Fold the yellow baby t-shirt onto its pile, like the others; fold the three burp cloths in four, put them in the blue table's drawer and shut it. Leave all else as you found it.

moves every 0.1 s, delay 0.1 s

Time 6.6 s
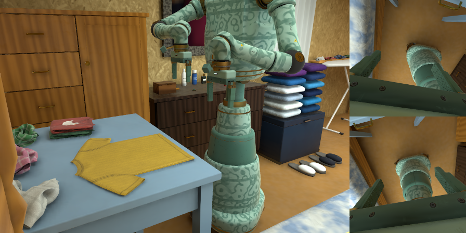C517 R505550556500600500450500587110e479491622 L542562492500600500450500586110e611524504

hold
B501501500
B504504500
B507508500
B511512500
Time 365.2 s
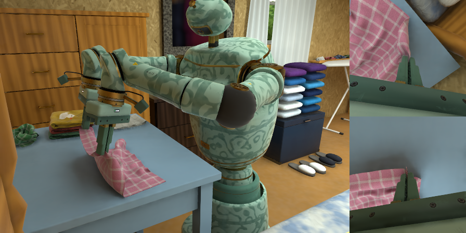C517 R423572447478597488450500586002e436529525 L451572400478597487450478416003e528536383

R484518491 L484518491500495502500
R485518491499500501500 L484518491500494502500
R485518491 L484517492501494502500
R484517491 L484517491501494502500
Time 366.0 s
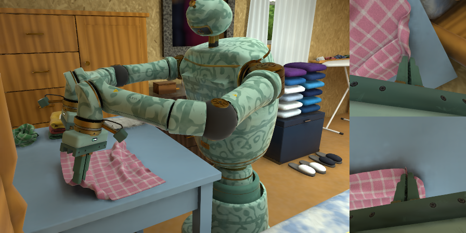C517 R410586440477596487450499586002e440538518 L438586392476596487465479409003e522544388

R485512491498500503500 L485511492500493504500
R488508493 L488508494500494504500
R492505495499500502500 L491505495500495503500
R496502497 L495502498
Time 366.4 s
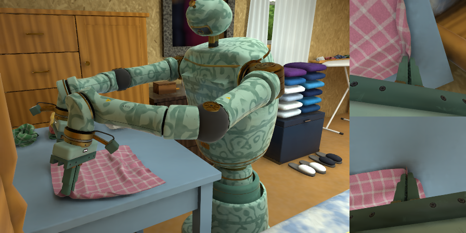C517 R404591436474595486450499586002e443541513 L432591389474595485474478406003e518547392

hold
hold
hold
R500501500500500498500
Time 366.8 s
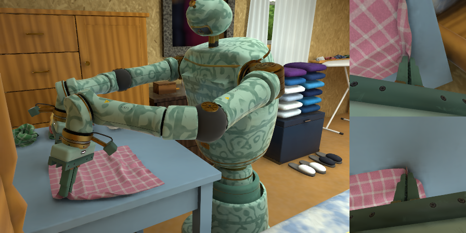C517 R404591436473595485450499587002e444541512 L431591389473595484476478406003e517547393

R500504500501500497500
R500505500502500496500
R499505500502500496500
hold
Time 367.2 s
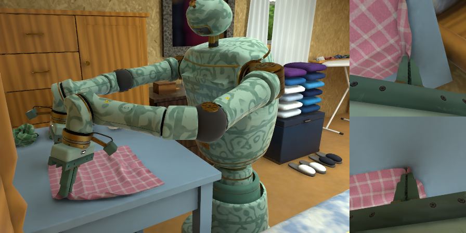C517 R403593436478597487450500587003e445541509 L431591389473595484476478406003e517547393

hold
hold
hold
R500501500
R500502500
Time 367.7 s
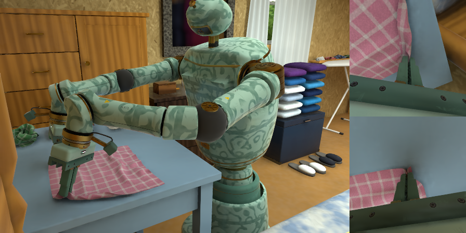C517 R403594436479597487450500587003e447541507 L431591389473595484476478406003e517547393

hold
R500502501500500500510
R499502502500500500508
R498500503500500500508
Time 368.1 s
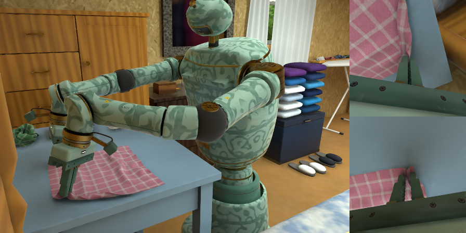C517 R403594436479597487450500586011e447541507 L431591389473595484476478406003e517547393

R498501504
R498501504500500500510
R498501505
R498501505500500500510
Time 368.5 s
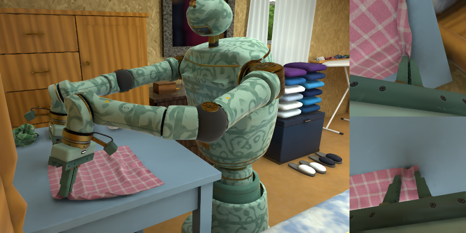C517 R402594437479597487450500586030e446541508 L431591389473595484476478406003e517547393

R498501505
R498501504
hold
hold
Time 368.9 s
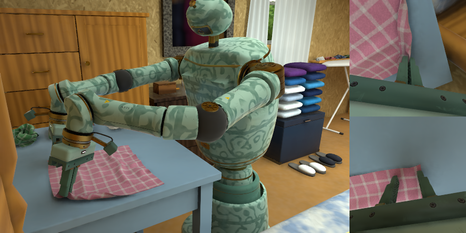C517 R401594438479597487450500586040e445542510 L431591389473595484476478406003e517547393

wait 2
R500495502500500500503 L499497494500500500522
R501488502501500500500 L500493488500499500528
R503479503501497500500 L503484484501496501500
R507474503501494501500 L507477483502493501503
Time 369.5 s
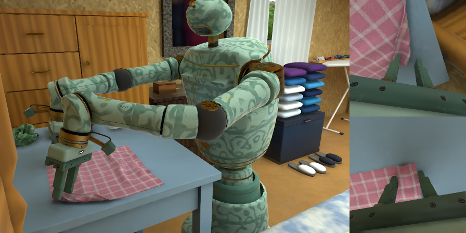C517 R402590439479597488448500586043e444540511 L431588384473595484478478405031e517545392

R507477505502492501500 L508478486503490501500
R507483504502490501500 L506482492504487501500
R506488504502489500500 L505488495504484500500
R507490503502488500500 L504490498505483499503
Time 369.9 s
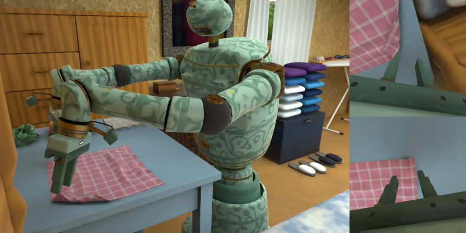C517 R404583440479597488439497579043e442537514 L434581380474595485493483402034e519542391

R507492503502488500500 L505492501505482499500
R506493502503488500500 L507493501505482500500
R506493502503488500500 L508493502505482500500
R507493502502488500500 L508494502505482499500
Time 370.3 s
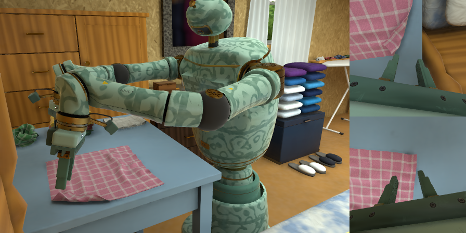C517 R407579441482598488425494565043e441536515 L436578380479597486521491403037e518539391

R507494502502488500500 L508495503506482499500
R507495502502488500500 L508495504506482499504
R506495502502488500500 L510495504505482499500
R506496502502488500500 L510496504505482499500
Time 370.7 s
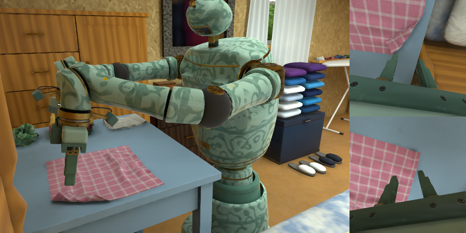C517 R410577442484598487414492551043e440536517 L439576382484598489546498411041e519537390

R506497503502487500500 L509497505505482499500
R506498502502488500500 L508498505505482499500e504493497
R506498503502488500500 L508498505506482500500
R507498503502488500500 L508498505506482500503
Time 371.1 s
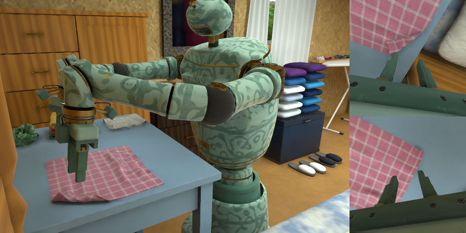C517 R412577443486598488407491535043e440536518 L443575383487599493568504426041e521534388

R507498503502488500500 L508499505505482499500
R507499502502488499500 L507499504504481498500
R506500503502488499500 L507499504503481499500
R506500503501488499500 L507499504503482499500
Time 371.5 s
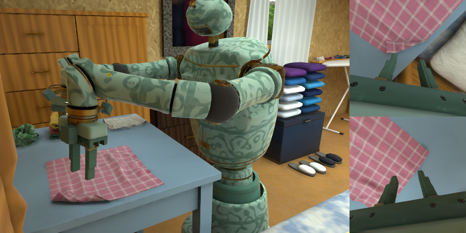C517 R415576444489599488402491517043e439537519 L445575385490599496585507448044e522533387

R506499503501488499500 L508499504503482499500
R506499503501488498500 L508499504504482499500
R507499504501488498500 L507500504503482498500
R507500504501488498500 L507500504503481498500
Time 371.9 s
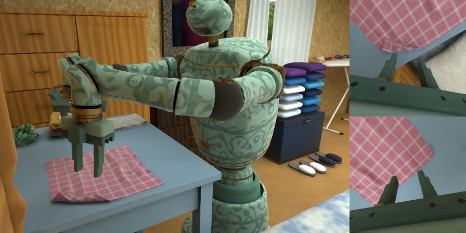C517 R417576445493599488400493500043e439538520 L449576387492600498596507472044e524532386

R506500503501488499500 L507499505503481499500
R507499503502488499500 L508500505503482499500
R507499503502488499500 L508500505503482499500
R507499503501488498500 L508500505504482499500
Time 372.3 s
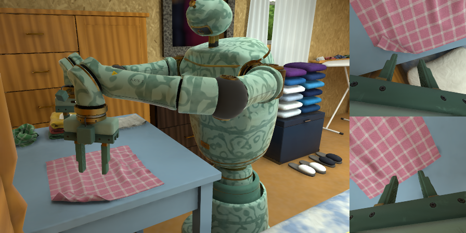C517 R420576446497599489402495482043e439539520 L451576389494600501600506499044e526530385

R506500503501488498500 L507500504504482499500
R506500504501488499500 L507500504503481498500
R506500504501488499500 L508500505503481498500
R506500504501488498500 L508500505503482499500
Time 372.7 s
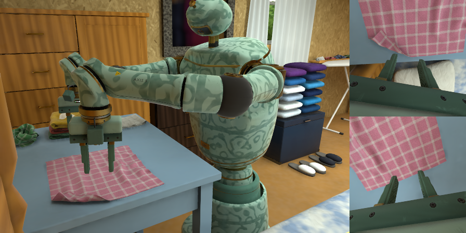C517 R422577447500600490406497467043e439539521 L454576390495600504597504523044e528529384

R506500503501489498500 L507501504503483499500
R506500503501490499500 L506501504503485499500
R505499503501493499500 L505500504502488499500
R503499502501495500500 L504500503502492499500
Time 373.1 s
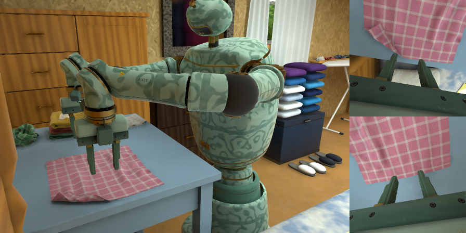C517 R424577449504600492412500452043e438540521 L457576392496600507588501547044e531528382

R501499501500497500500 L502500501501496500500
L501500500
hold
L501499501500500500500
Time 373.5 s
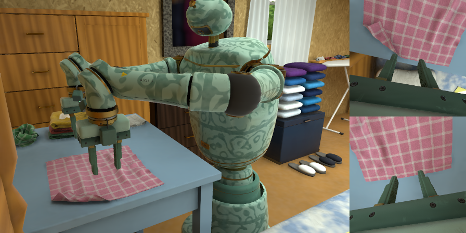C517 R424577449504600492413500450043e438540521 L457577392495600508587500550044e531528382

hold
R501500501
R502504502 L501503501
R502508504 L503508503500500500497
R503513506 L504514504
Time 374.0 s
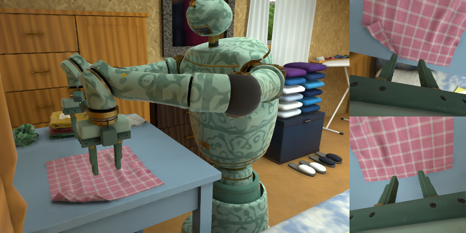C517 R425579450504600492413500450043e438541522 L457578393495600508587500550041e531529381

R503517507500500500497 L505518505e503506498
R503520506 L504520504
R502520504 L503520503
R502519502 L501519502
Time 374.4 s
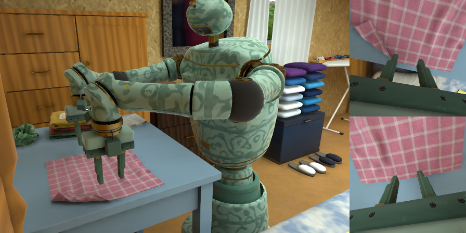C517 R426587452504600492413500450040e438547525 L459586394495600508587500550041e533532381

R501517500 L501517502
R501513500 L500513502
R501509500 L501509501
R501504500 L500504500
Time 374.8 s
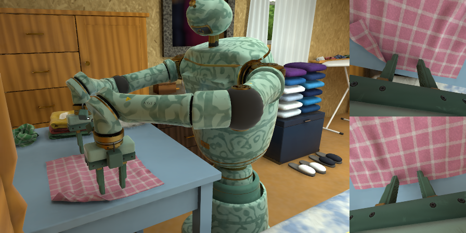C517 R426593452504600492413500450040e438551525 L459593395496600508587500550041e533535381

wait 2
L501499501
R500500500 L501500501
R500503500 L501503501
R500505500 L501505501
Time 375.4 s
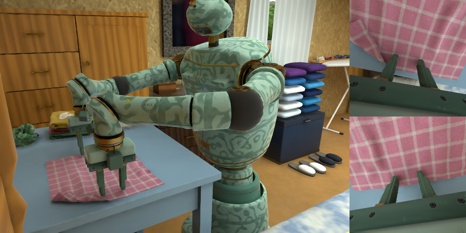C517 R426593452504600492413500450040e439551525 L459593395495600508587500550041e533536381

R500505500 L501505500
R500503500 L500504500
R501503500 L500504500499500499497
R501503500501500500500 L500504500500500499509
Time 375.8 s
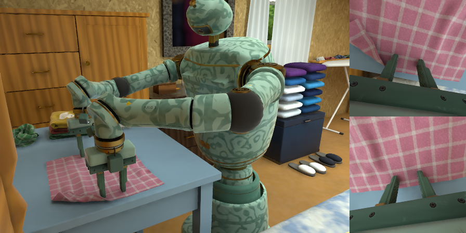C517 R426595452504600492413500450040e439552525 L459595395495600508587500550041e532537381

hold
R500503500500500500493 L501503500500500500494
hold
hold
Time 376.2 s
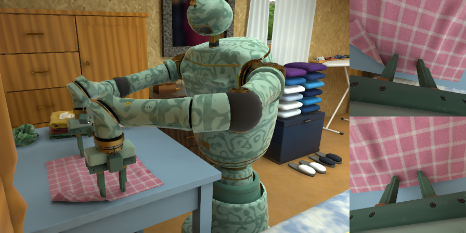C517 R426595452504600493413500450033e439552525 L459595395496600507587500550039e532537381

hold
R500503500500500500493 L500503500500500500493
hold
R500503500500500500494 L500503500500499500493
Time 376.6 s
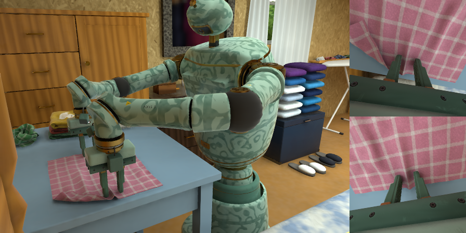C517 R426595452504600493413500450026e439552525 L459595395496600507587500550027e532537381

hold
L500503500501500500500
R500502500
hold
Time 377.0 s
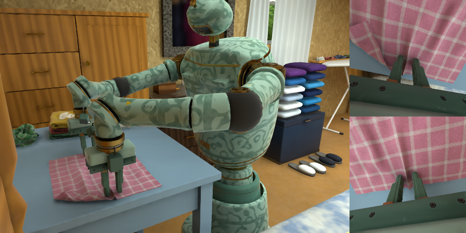C517 R426595452504600493413500450021e439552525 L459595395496600507586500550021e532537381

R500503500
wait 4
L500504500
hold
L500503500
hold
hold
hold
L500504500
hold
L500503500
hold
hold
L500504500
hold
L500503500
hold
hold
L500504500
hold
L500503500
hold
hold
L500504500
hold
R500504500
L500503500
R500503500
hold
L500504500
hold
hold
L500503500
hold
hold
L500504500
hold
hold
R500504500 L500503500
hold
R500503500500500499497
R500503500500500499490 L500504500
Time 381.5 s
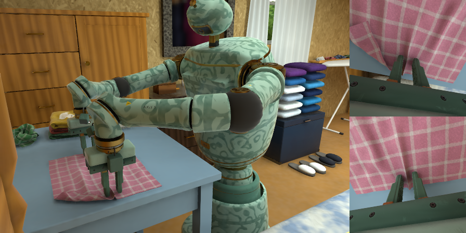C517 R426595452504600493413500450019e439552525 L459595395496600507586500550021e532537381

R500503500500500500496 L500504500500500500493
hold
L500503500
hold
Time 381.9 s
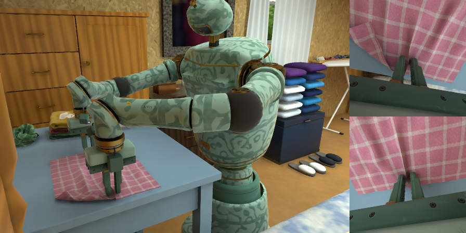C517 R426595452504600493413500450014e439552525 L459595395496600507586500550014e532537381

hold
hold
L500504500
hold
hold
hold
hold
L501503500
hold
hold
L500504500
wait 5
L500503500
hold
hold
L500504500
hold
hold
hold
R500504500 L500503500
hold
R500503501
L500504500
hold
R500503500
hold
hold
L500503500
hold
hold
L500504500
hold
hold
R500504500
L500503500
R500503500
L500504500
hold
hold
hold
L500503500
hold
R500503500500500500495 L500504500500500500495
